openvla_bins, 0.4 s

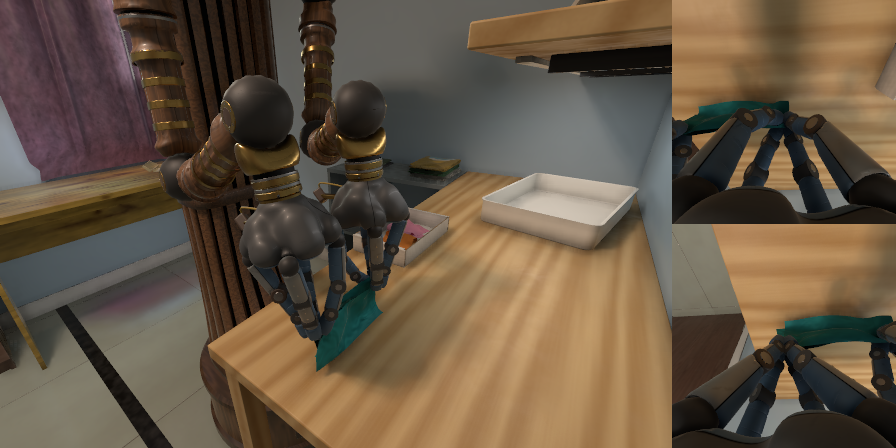R -33 137 434, 21 95 25, 98 -21 -2, 4, tips 0 -10 184, 9 0 183, -3 13 182, -9 1 183. L 69 95 551, 13 94 32, -5 -31 95, 1, tips 0 10 181, 15 0 179, 0 -11 181, -9 0 183. Base. Camera 1178, -4 -92 -40

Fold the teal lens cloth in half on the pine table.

123 129 135 129 128 130 0 128 128 128 128 128 128 128 128 128 128 128 128 121 135 137 137 124 137 0 128 128 128 128 128 128 128 128 128 128 128 128 128 128 128
